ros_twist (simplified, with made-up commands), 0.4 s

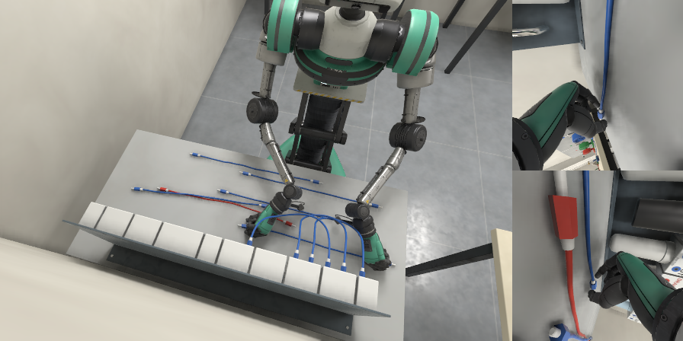R 615 -181 15, 10 -80 -59, 99 14 -3, 16, tips 15 25 124, 15 69 125, 6 44 74, -10 41 66, -21 39 60. L 611 314 13, 1 81 -59, -100 4 4, 17, tips 15 -25 124, 15 -69 125, 6 -44 74, -10 -40 66, -22 -39 59. Base. Camera 872 -55 1022, -43 -14 -89, -26 96 -2

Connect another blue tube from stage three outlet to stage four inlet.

right_twist: {linear: {x: 0.001, y: -0.001, z: -0.012}, angular: {x: 0.00, y: 0.00, z: 0.00}}
right_gripper: {position: 0.015}
right_thumb: {thumb_x: 0.000, thumb_y: 0.000, thumb_z: 0.000}
right_index: {index_x: 0.000, index_y: 0.000, index_z: 0.000}
right_middle: {middle_x: 0.000, middle_y: 0.000, middle_z: 0.000}
right_ring: {ring_x: 0.000, ring_y: 0.000, ring_z: 0.000}
right_little: {little_x: 0.000, little_y: 0.000, little_z: 0.000}
left_twist: {linear: {x: 0.001, y: 0.000, z: -0.012}, angular: {x: 0.00, y: 0.00, z: 0.00}}
left_gripper: {position: 0.016}
left_thumb: {thumb_x: 0.000, thumb_y: 0.000, thumb_z: 0.000}
left_index: {index_x: 0.000, index_y: 0.000, index_z: 0.000}
left_middle: {middle_x: 0.000, middle_y: 0.000, middle_z: 0.000}
left_ring: {ring_x: 0.000, ring_y: 0.000, ring_z: 0.000}
left_little: {little_x: 0.000, little_y: 0.000, little_z: 0.000}
cmd_vel: {linear: {x: 0.000, y: 0.000}, angular: {z: 0.000}}
